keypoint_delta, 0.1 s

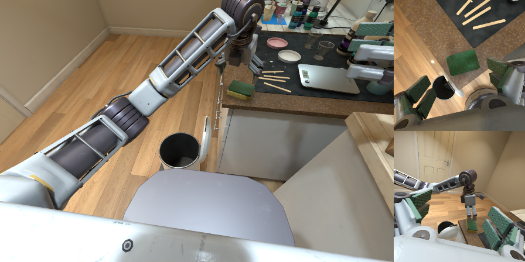R 286 158 309, -84 19 51, 53 7 84, 112. L 147 358 521, 19 94 28, 88 -4 -47, 112. Camera 1214, 0 80 60, 100 0 0

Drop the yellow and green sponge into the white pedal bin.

R500500500501500500501500500 L503505501501500499502501500
